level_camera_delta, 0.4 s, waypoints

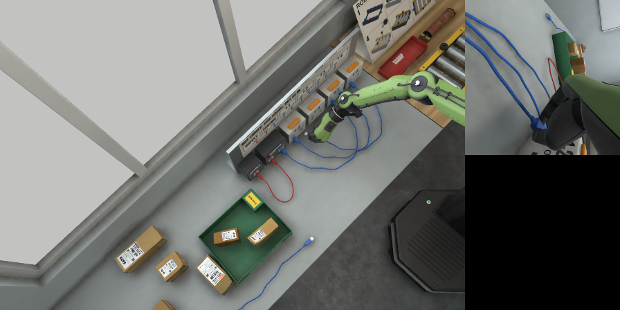R 89 1559 629, -57 79 24, -37 1 -93, 2, tips 15 36 124, 16 60 126, 6 45 63, -10 43 55. Base. Camera 1621, -14 93 33, 99 15 0

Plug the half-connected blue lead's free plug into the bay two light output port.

R494508506496528495498t502518494i503482493m500500500r500499501 B500500500
